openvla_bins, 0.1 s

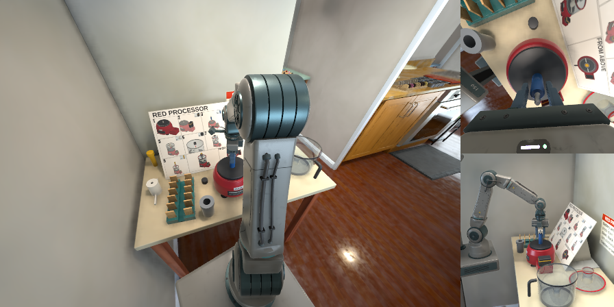R 10 20 728, 0 75 66, 3 -66 75, 36. Base. Camera 684, 0 -75 -66

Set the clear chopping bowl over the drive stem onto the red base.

128 124 124 128 128 128 95 128 128 128
